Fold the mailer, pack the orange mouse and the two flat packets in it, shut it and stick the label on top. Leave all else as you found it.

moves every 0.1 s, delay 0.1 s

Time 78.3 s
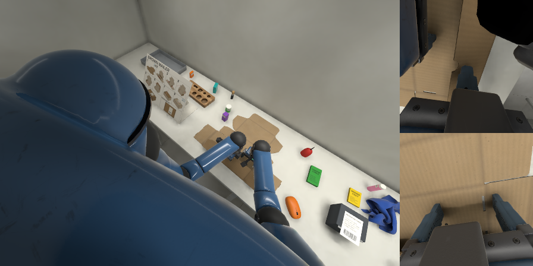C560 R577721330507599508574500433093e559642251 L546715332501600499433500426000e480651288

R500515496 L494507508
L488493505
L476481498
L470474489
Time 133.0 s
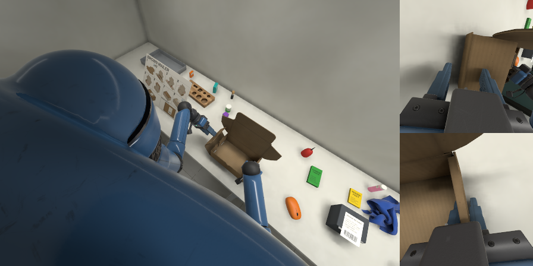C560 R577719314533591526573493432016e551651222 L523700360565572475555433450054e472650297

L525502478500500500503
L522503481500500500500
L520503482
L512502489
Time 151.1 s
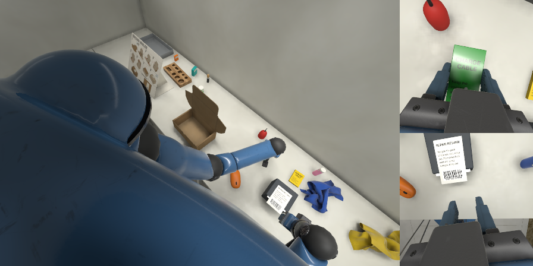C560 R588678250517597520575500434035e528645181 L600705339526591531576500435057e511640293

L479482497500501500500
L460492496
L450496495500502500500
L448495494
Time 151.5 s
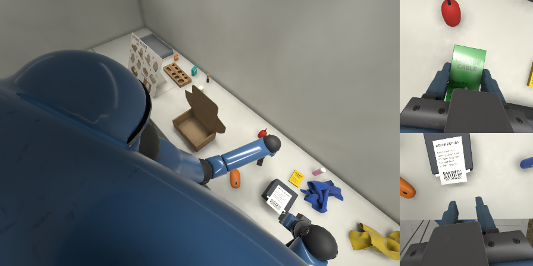C560 R588678250517597520575500434035e528645181 L585698337527591530575500434057e495647289

L449496494500502500500
L450497495
L451497495501502500500
L451497495
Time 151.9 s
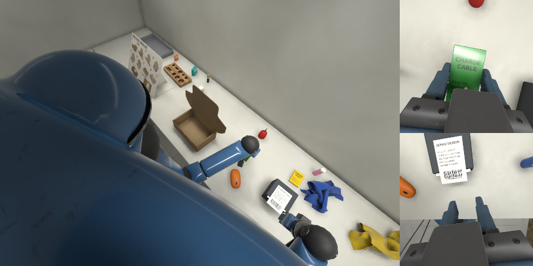C560 R588678250517597520575500434035e528645181 L563696335528591530573500432057e476651281

L451497501500501500500
L452497508500502501500
L456499519500502501500
L461500529500502500500
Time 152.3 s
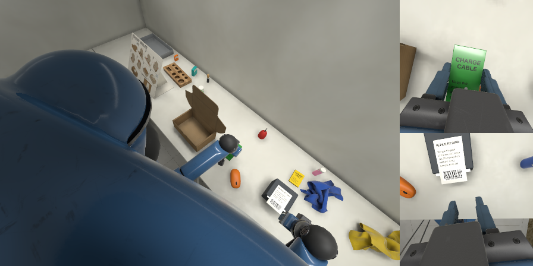C560 R588678250517597520575500434035e528645181 L545694337529591529571500430057e464652275

L463500534500502500500
L465500535
L464501535500501501500
L464500535500502501500
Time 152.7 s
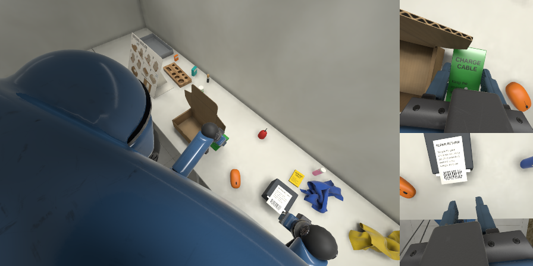C560 R588678250517597520575500434035e528645181 L528695351530591528569499428057e463651270

L464499535
L464500535501501500500
L464500535501502500500
L464500534500502501500
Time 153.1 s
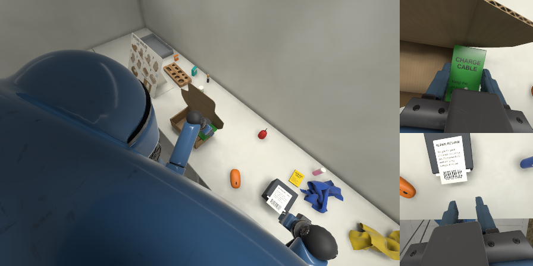C560 R588678250517597520575500434035e528645181 L510695369531591527567499425057e469652277

L464500535500502501500
L465500535
L464500534500501501500
L467499532500502501500
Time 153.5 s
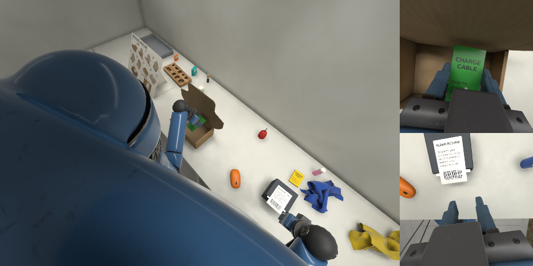C560 R588678250517597520575500434035e528645181 L495695382531591526565499424057e470651286

L480499519
L493499506
hold
L501499499
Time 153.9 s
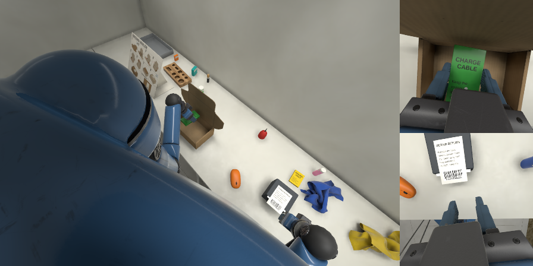C560 R588678250517597520575500434035e528645181 L488695389531591526564500423057e469650295

hold
hold
L491500508500496500500
L483503514500492500500
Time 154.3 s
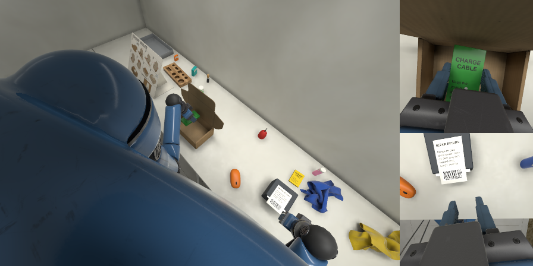C560 R588678250517597520575500434035e528645181 L488695390531591526564500423057e469650295

L488521510
L496541503
L500549500
L500546500
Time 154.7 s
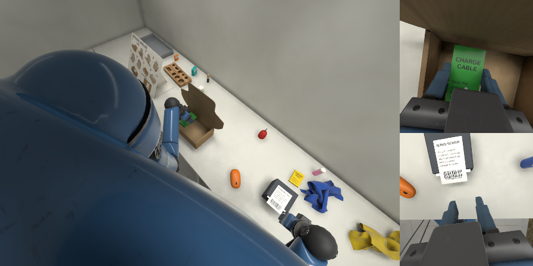C560 R588678250517597520575500434035e528645181 L483710393529592528569500428057e469650297

L500532500
L500516500501499500512
L500505499
L500501498500500500500
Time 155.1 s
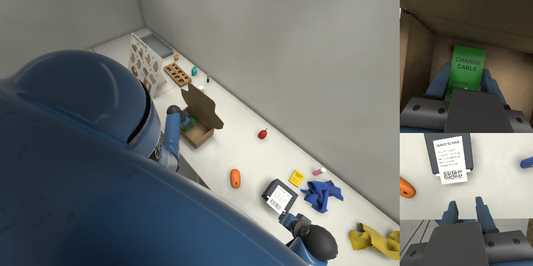C560 R588678250517597520575500434035e528645181 L483719393529591529570500428057e469649298

hold
hold
hold
R515506516499500501509 L500484501
R529512532498500501518 L500468500
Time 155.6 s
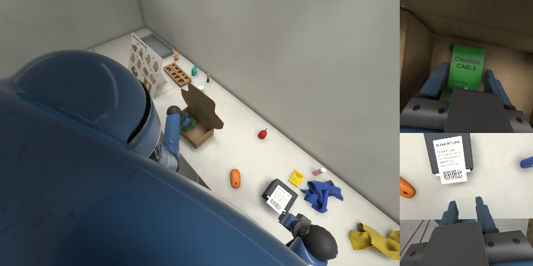C560 R588678250517597520575500434035e528645181 L483719393529591528569500428069e469649298

R535514537498501502500 L501463500
R535514537498501502523 L502464501
R535514537498500502500 L501464500
R534514536498500501509 L501465497
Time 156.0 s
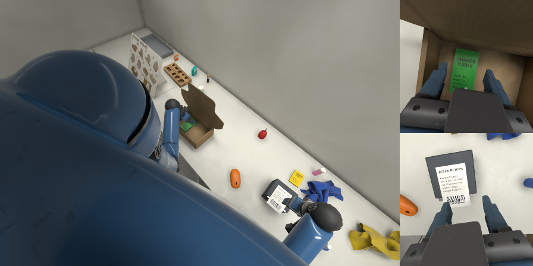C560 R604685267514598516575500434060e547652203 L483702393529591529569500428069e468650296

R533513536498501501500 L506473481499500500500
R533513536499501501508 L513482463498499501500
R534514535499500501500 L517486455498498502500
R533516535498500502508 L519487454498499502500
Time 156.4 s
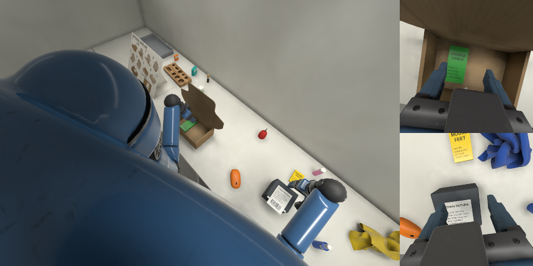C560 R617690281512598513574500433077e559651216 L487692385528592528570500429069e470651290

R533517535 L518487454497499502500
R530517533499501501500 L517487455497498502500
R518510520 L517487455497499502500
R505503506500500500500 L517487454497499501500
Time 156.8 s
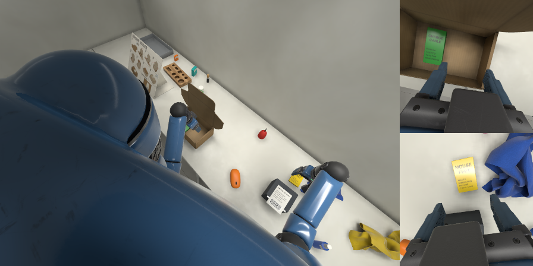C560 R631698297509599510574500432085e573645232 L494685365524594525572500431069e468652274

L517486453498499501500
R499499498 L517487453498499502500
L516490453497499502500
L515494453497498501500
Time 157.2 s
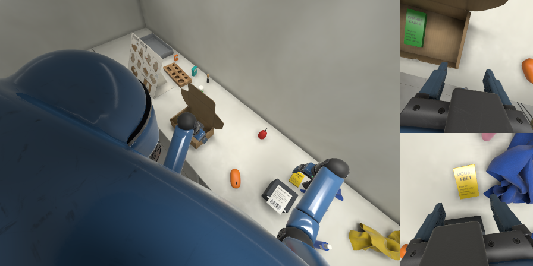C560 R633699299509599510574500432085e574644234 L502679345521595523573500432069e463650261

L514498453498498501500
L511500455498499502500
L506500472498500501500
L502500491
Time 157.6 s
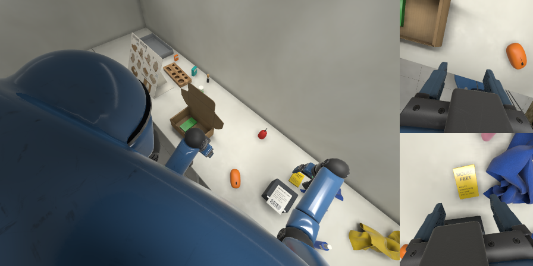C560 R633699299509599510574500432085e574644233 L508678324517596521575501434069e449646254

L501501499
hold
hold
hold
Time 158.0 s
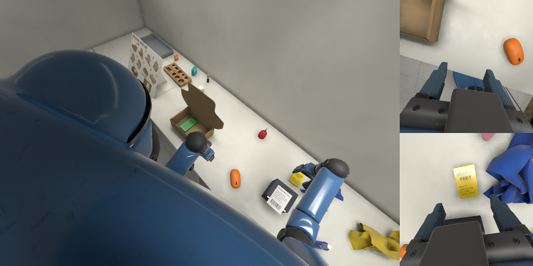C560 R633699299509599510574500432085e574644233 L509678322517597520575500434069e447646254

hold
R500499499
hold
hold
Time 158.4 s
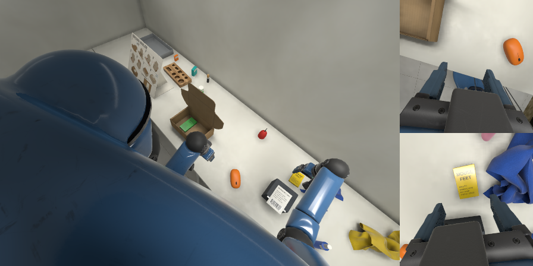C560 R633699299509599510574500432085e574644233 L509678322517597519575500434069e448646254

hold
R507518507500500500497
R513536514500499500500
R513544513
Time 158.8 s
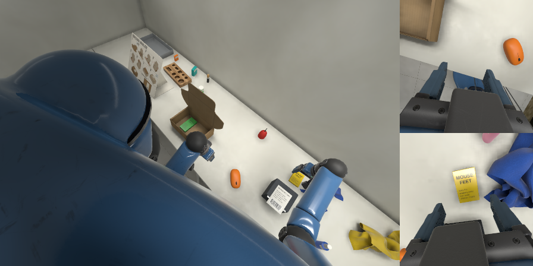C560 R635704301509599510574500433085e576644235 L509678322517597519575500434069e448646254

R509543508
R504531503501500499497
R501515501
R500505500500500500497
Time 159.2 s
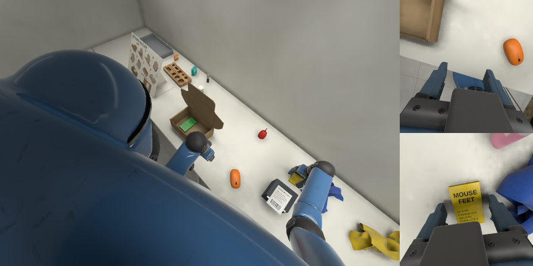C560 R638720303509599510574500433079e581639240 L508678322517597519575500434069e447646253

R499501500500500500500
R500500500500500500497
R500500500
R500500500500500500497
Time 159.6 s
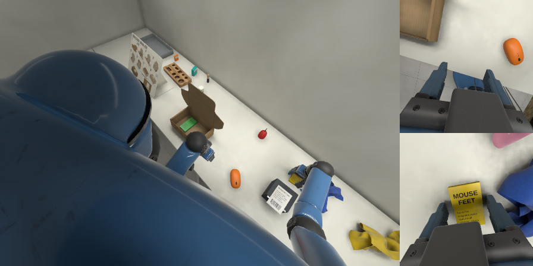C560 R639721304509599510574500433073e582639241 L509678322517597519575500434069e448646254

hold
R500499500500500500497
hold
R500500500500500500497
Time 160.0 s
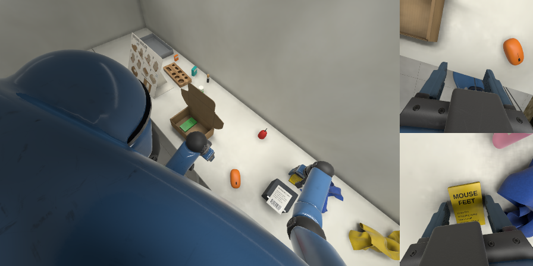C560 R638721304509599510574500433067e582639241 L509678322517597519575500434069e448646254

hold
R500500500500500500497
hold
R500499499500500500497
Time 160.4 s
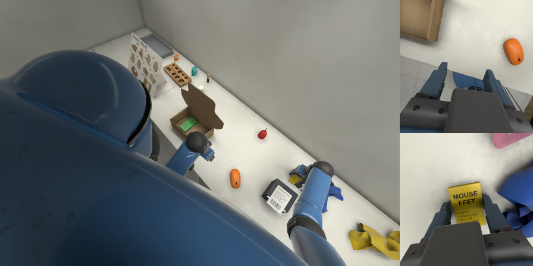C560 R638721304509599510574500433061e582639241 L509678322517597519575500434069e447646254

hold
R500500500500500500497
hold
R500500500500500500497
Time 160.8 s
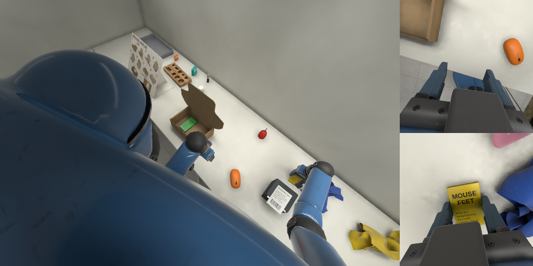C560 R638721304509599510574500433055e582639241 L509678322517597519575500434069e448646254

hold
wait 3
R500484500
R500469500
R500465500
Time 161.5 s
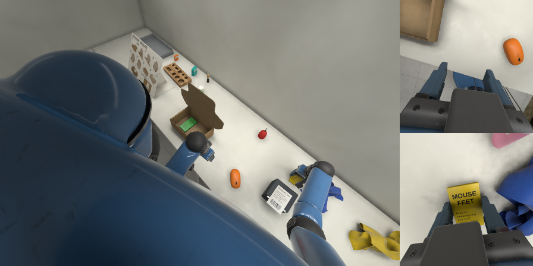C560 R638718304509599510574500433054e581639240 L509678322517597519575500434069e447646254

R499468500
R499470500
R498471498500500500500
R488475488501500499500
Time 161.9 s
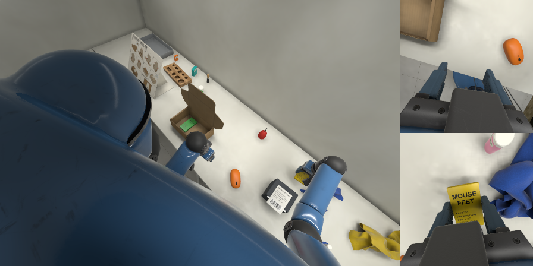C560 R638702304509599510574500433054e579641238 L509678322517597519575500434069e448646254

R476479477502500498500
R470481471502500498500
R469481470502499498500
R470481470502499498500
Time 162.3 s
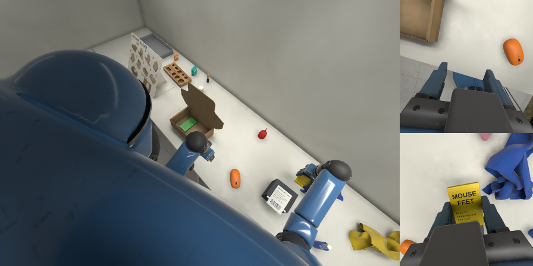C560 R629693295512598513574500433054e570647228 L509678322517597519575500434069e447646254

R470482471502500498500
R470482471502500499500
R470482471502500499500
R471481471502500498500
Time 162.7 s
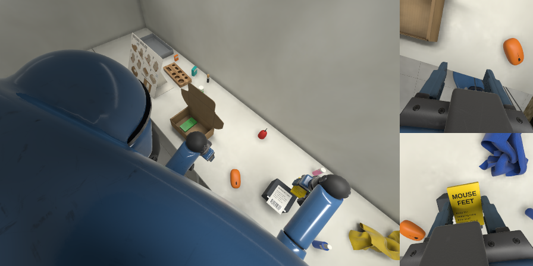C560 R615683280515597517575500434054e554652212 L509678322517597519575500434069e447646254

R472482473502499498500
R483490483
R495498494500500500500
hold
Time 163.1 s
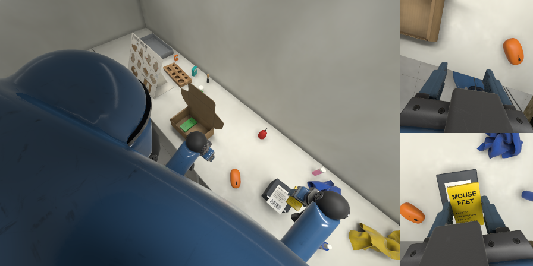C560 R606677271517597519575500434054e548652204 L509678322517597520575500434069e448646254

hold
R500500501
hold
hold
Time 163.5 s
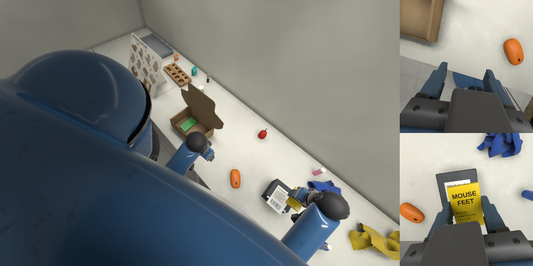C560 R605678271517597519575500434054e547652203 L509678322517597519575500434069e447646254

B499504499
B497509499
B496514499
B494519498
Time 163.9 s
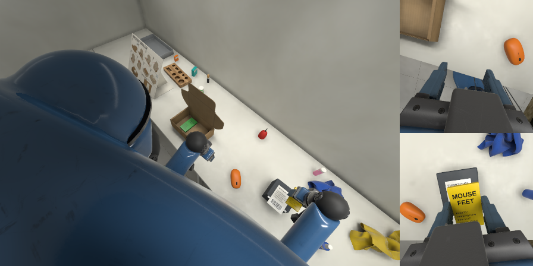C560 R605678271517597519575500434054e547652204 L508678322517597520575500434069e446646254

B493523498
B492527498
B491531497
B490534496
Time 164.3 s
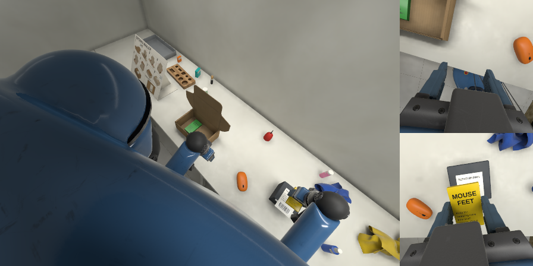C560 R605678271517597519575500434054e546652205 L509678322517597519575500434069e446646255

B489537496
B488540496
B487543496
B487545496
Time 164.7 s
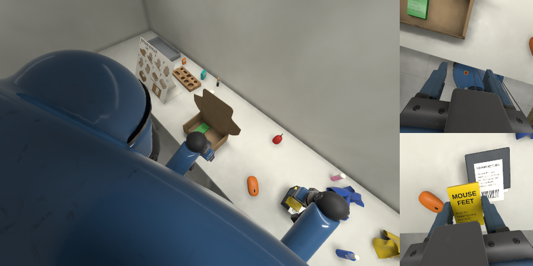C560 R605678271517597519575500434054e545652205 L508678322517597519575500434069e445646255

B486548495
B485549495
B485549495
B485550495
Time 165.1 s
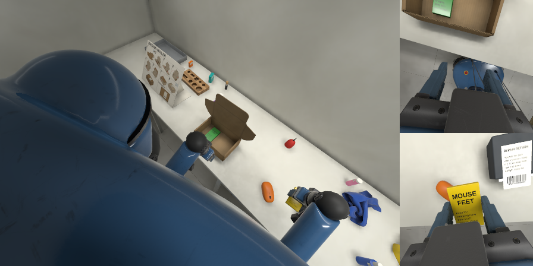C560 R605678271517597519575500434054e545652205 L509678322517597519575500434069e445646255

B485551495
B486550495
B486549495
B486548496
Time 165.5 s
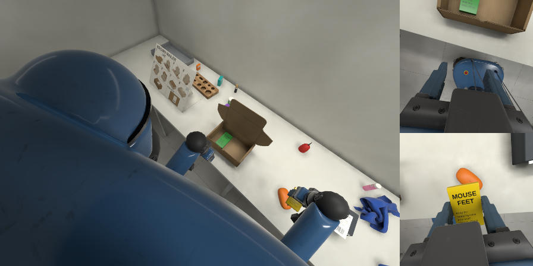C560 R606677271517597519575500434054e545652205 L509678322517597519575500434069e445646255

B486547496
B487544495
B487542495
B488539496
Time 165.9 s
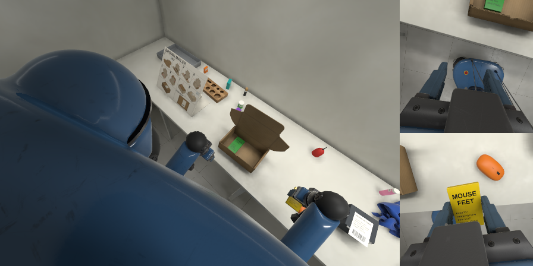C560 R606677271517597519575500434054e546652204 L509678322517597519575500434069e446646255

B489536497
B491532497
B492528497
B493524498
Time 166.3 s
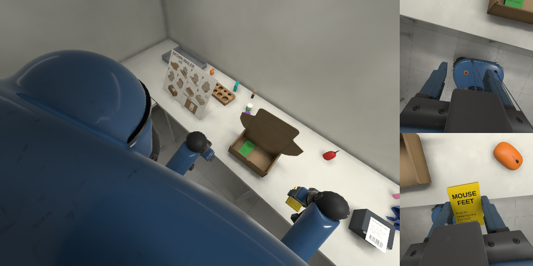C560 R606677271517597519575500434054e547652204 L509678322518597519575500434069e447646254

B493521498
B495516498
B497511499
B498507500
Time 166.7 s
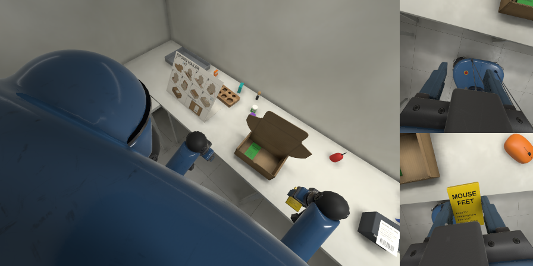C560 R606677271517597519575500434054e548652203 L509678322517597519575500434069e448646254

hold
hold
hold
hold
